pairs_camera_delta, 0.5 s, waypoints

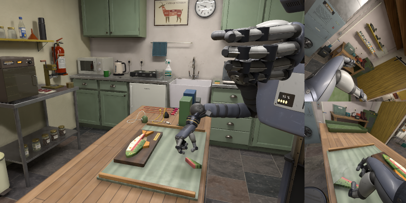R 165 241 945, 14 98 -11, -89 7 -45, 22, tips 16 21 107, 17 73 108, 7 43 74, -10 40 66, -22 39 59. L 106 -91 299, -99 -3 13, 13 -36 92, 96, tips 15 12 123, 21 -106 124, 4 -106 125, -13 -107 122, -28 -104 102. Base. Camera 1358, 1 -97 -26

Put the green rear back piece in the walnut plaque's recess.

R: position x=+20 y=+23 z=-5 rotation rx=+0.0 ry=-2.2 rz=-0.6 grip=+1 thumb thumb_x=+0 thumb_y=+0 thumb_z=+0 middle middle_x=+0 middle_y=+0 middle_z=+0 ring ring_x=+0 ring_y=+0 ring_z=+0 little little_x=+0 little_y=+0 little_z=+0 | L: position x=+0 y=+0 z=+0 | base forward=+0 left=+0 turn_left=+0.0
